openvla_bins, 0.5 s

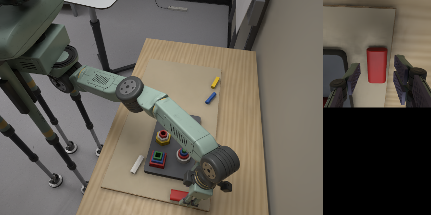R 86 274 743, -21 57 79, -18 77 -61, 50. Base. Camera 820, 0 -62 -79

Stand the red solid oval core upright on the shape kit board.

128 141 144 128 128 128 106 128 128 128
